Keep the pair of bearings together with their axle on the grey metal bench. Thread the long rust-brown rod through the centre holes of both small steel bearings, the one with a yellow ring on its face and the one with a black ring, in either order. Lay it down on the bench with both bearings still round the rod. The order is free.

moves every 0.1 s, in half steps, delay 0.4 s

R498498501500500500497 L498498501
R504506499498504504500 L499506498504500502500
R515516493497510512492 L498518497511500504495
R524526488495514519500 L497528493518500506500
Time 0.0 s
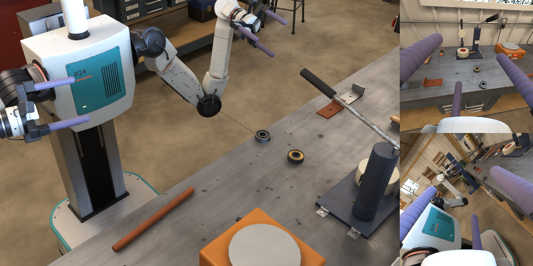C539 R430640451587507549550489414116e291679447 L560646551553507416419474447116e507737597

R530536486494518525496 L496534488523500510497
R532540482496522527500 L495540484524500511500
R533540481494524528495 L492542483524500511497
R532540482492524529500 L491542482527498512500
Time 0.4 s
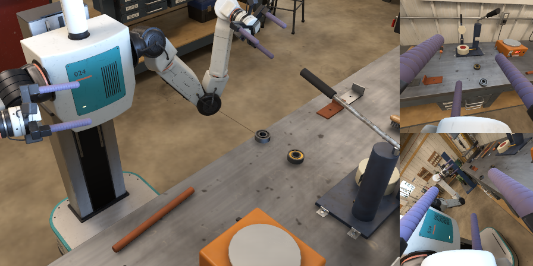C539 R433643449589515543545492411108e292676446 L560650550553515417420476445111e507736602

R532540482493524526495 L489542480527498512497
R529540482493524526500 L486540476527498512500
R527540483493524526496 L482538471527498512496
R527540483493524526500 L478538469527498512500
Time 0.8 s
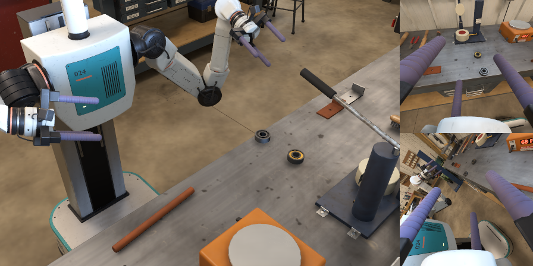C539 R441653445589536527531496405099e294667442 L559659545552536422423481440105e509731614

R526542484494524528495 L475536466527498512497
R523536487494522525500 L475530466523498510500
R518528491495518519500 L479524473518498506500
R512522493496514514500 L480518478515498506500e527446517
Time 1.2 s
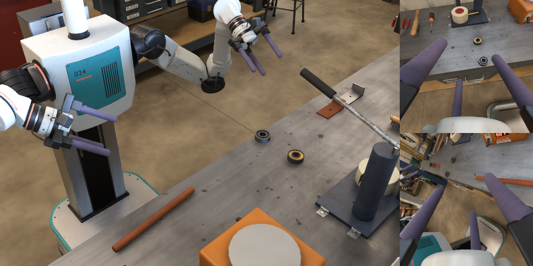C539 R447661441585552512516496401090e299660437 L556667540549553431425486435098e512724622

R511520494496514514495 L483516478513498507497e524424537
R511520494496512514500 L484514480512498506500e518402552
R511518494496512511500 L482514481511498504500e513394551
R509516495497512510500 L481512479509500505500e510390541
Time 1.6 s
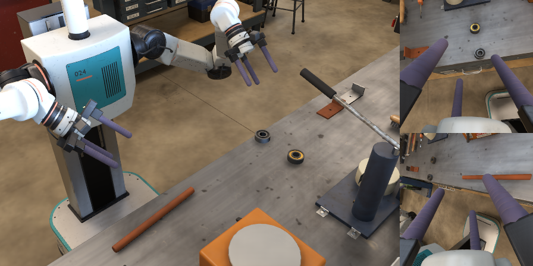C539 R452669438575566497502494400085e309646430 L551675532546568444427493432095e521708629

R507516497497510512500 L483512478509500505500e512398524
R509518495497510512495 L483514478512500506497e513394513
R511520494497512512500 L484516477512500506500e511388501
R511520494496514514500 L483516475512498506500
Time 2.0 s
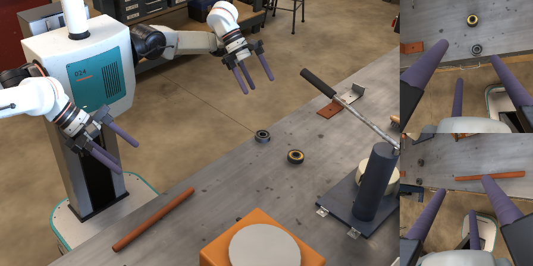C539 R455673437569572489494491401080e314641428 L548678528545574451429497430092e524690638

R511522494496514514496 L484516474513498507500
R512528490495518517500 L489522473516498510500e511390463
R516538485493522521500 L491532469518498513500e516404446
R522544483499516524500 L497538467519500521497e520424438
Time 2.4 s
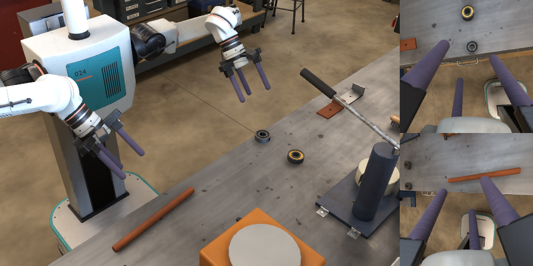C539 R457678435560578482486488402075e322633426 L545682523543581459430501428089e526666641

R521546481510510528500 L502538470517502522500e520452438
R517544479515504529500 L508538475516502523500e520476445
R515544478518500529500 L514538479516500523500e523488443
R516544475520500528500 L516536482515500522500e523496448
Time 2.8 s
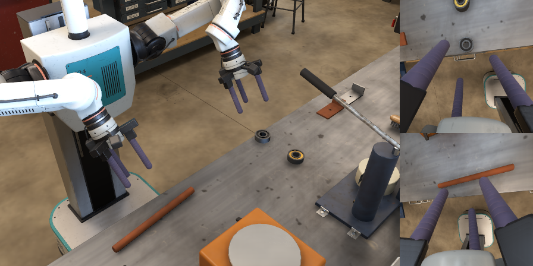C539 R462687432542586472475482405071e341620424 L543690516534590474432505427088e530637630

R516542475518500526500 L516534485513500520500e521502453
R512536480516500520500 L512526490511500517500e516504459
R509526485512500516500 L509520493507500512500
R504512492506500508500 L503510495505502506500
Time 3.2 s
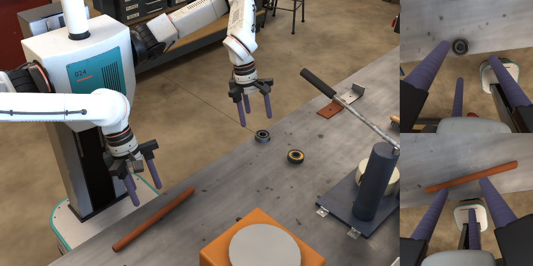C539 R466696427524596483476488404071e353618423 L545698511520597485431503428086e533634620

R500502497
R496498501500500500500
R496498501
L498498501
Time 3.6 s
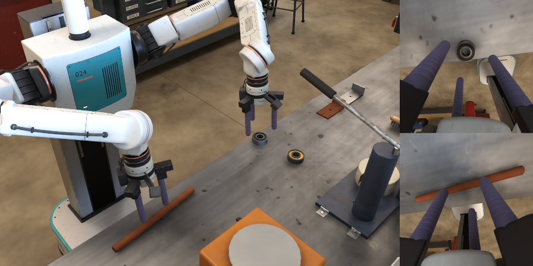C539 R469704423508599494477496403071e367620421 L549704508508599494430501428086e537633611

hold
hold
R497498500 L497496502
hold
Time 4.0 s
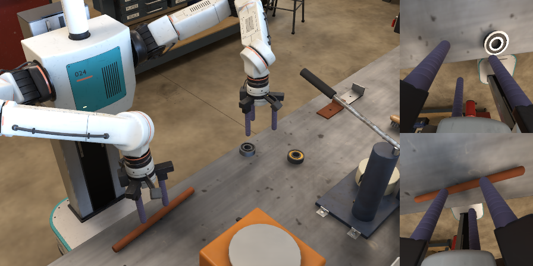C539 R469704423508599494477496403071e367620421 L549704509508599494430501429086e537633611

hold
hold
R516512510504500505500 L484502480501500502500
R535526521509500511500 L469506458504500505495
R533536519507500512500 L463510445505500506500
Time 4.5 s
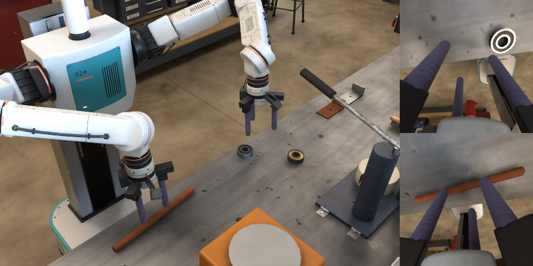C539 R469704423508599494477496403071e367620421 L549704509508599493430501429086e537633611

R523538513506500508493 L462510443505500506493
R508534507 L460510447505500506500
R498528504 L465512456503500507500
R497514502500500500500 L476520473
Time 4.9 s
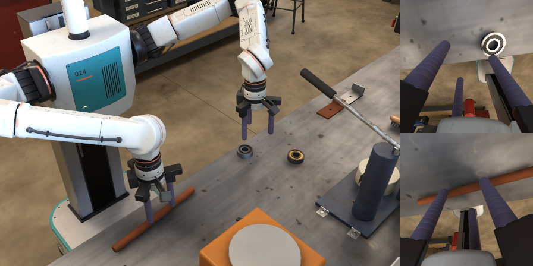C539 R474709426502600498477499403071e377622422 L544705501505600496430501428081e538630601

L490530490501500502495
L496532498
L500526500
R497500500 L498514501
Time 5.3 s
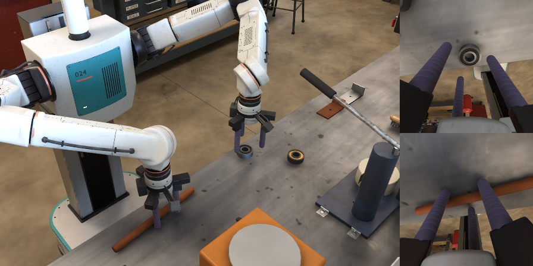C539 R476715426500600500477500403064e381624421 L537709491501600500430500428079e539629589

hold
hold
R497498500500500500460 L498498501500500500460
R497498500500500500460 L498498501500500500460
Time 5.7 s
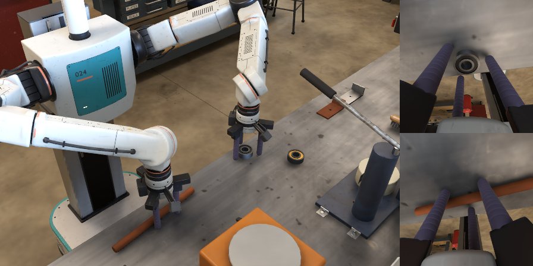C539 R476715427500600500477500403064e381624421 L537715491500600500430501428074e540631587

R497498500500500500460 L497498500500500500460
R498500501500500500460 L497498500500500500460
R497500502500500500469 L498498501500500500490
L498498501498500501490
L498498501498500501490
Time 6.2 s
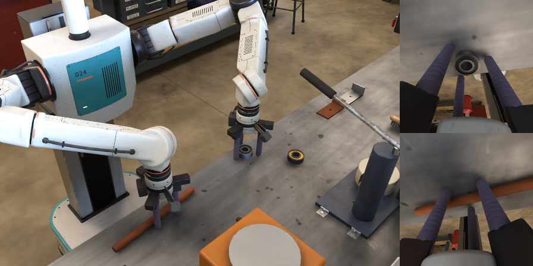C539 R476715427500600500477500403050e381625421 L537715491500600500430500428060e540631587

hold
hold
hold
hold
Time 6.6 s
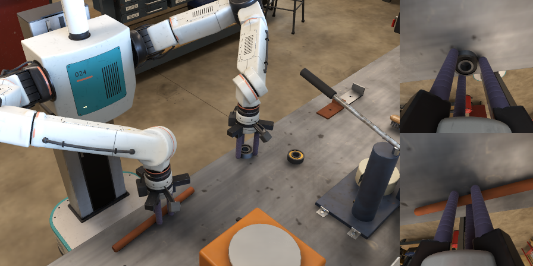C539 R476715426500600500477500403031e381625421 L537715491500600500430500428049e540632588

R500478503499496496500 L497476500493498503500
R505458503498492491500 L496454495484496505500
R516438508496490485500 L495432494476494509500
R528428513496488483500 L495424491473494511500e497506548
R548428518495486481500 L500434487470494514500e497514548
R564434523494484477500 L500452484468494515500e499526547
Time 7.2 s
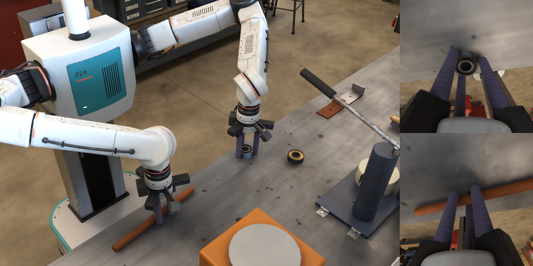C539 R476713426502600500479500402031e379623421 L537712490498600496431496428049e540632592

R572436527494482477500 L502460486468494515500e498526545
R572432527496482475500 L500456484468494515500e495520545
R571430528494482474500 L499452486466492515500e494524543
R571430528494482474500 L497452487466492515500e494530543
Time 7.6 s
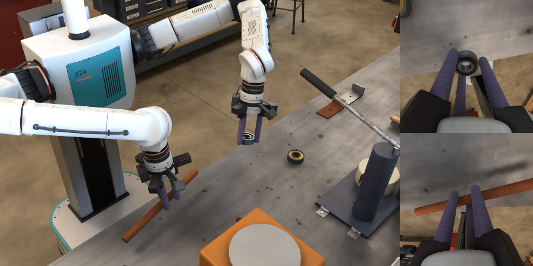C539 R485699430516599498489499401031e378620423 L537698488490596475436475428049e540636604

R572430529494482474500 L495452491467494513500e492526542
R569432529494484477500 L492454493468494515500e490522542
R562438527495484478500 L491450495468494515500e488524543
R554444523495486478500 L489450499467492513500
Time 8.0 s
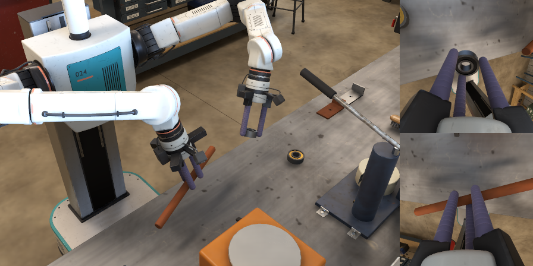C539 R499688435532595497501497400031e381619424 L537690485483587455442454433049e539639612

R541456516496490483500 L486450501466492515500
R526466510498494488500 L484450505466494515500
R512480506498496494500 L482452507467494513500
L481456505468494515500
